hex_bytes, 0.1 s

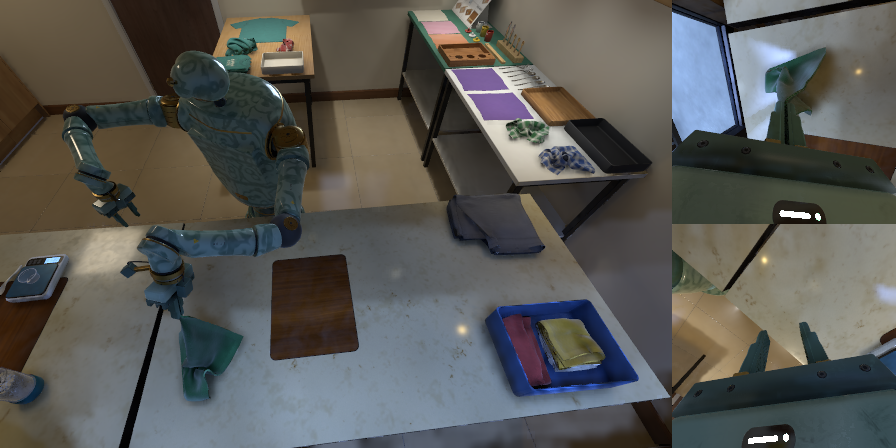R -742 831 674, 0 100 0, -42 0 -91, 43. L -403 729 287, -13 93 -35, 17 37 91, 2. Base. Camera 981, 0 79 61, 100 1 0

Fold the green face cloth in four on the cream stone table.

8008008008008008009CA85C7E96FD84E81884BFFF800800800
